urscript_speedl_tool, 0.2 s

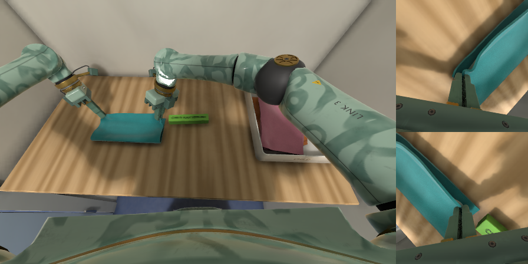R -154 446 330, -35 92 -19, 59 37 72, 4. L -382 447 340, 33 92 -23, 52 -38 -76, 3. Base. Camera 483, 0 87 50, 100 0 0

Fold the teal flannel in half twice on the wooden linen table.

speedl(in_tool([0.005, 0.010, 0.018, -0.03, -0.01, 0.06]), a=5) # right
rq_move(255) # right
speedl(in_tool([-0.001, -0.009, 0.018, 0.01, 0.02, -0.06]), a=5) # left
rq_move(241) # left
set_base([0.000, 0.000, 0.00])
